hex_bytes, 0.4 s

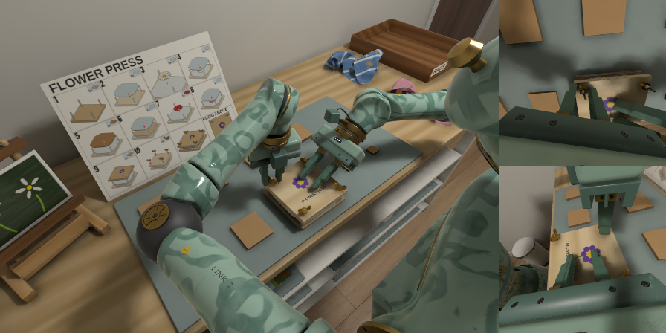R 123 531 458, -65 60 -47, -59 0 81, 30. L 34 528 463, -1 100 0, 95 0 31, 24. Base. Camera 595, -2 73 69, 100 3 0

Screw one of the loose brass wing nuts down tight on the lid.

800800800800800800B967FF8028018008077F5D6E800800800
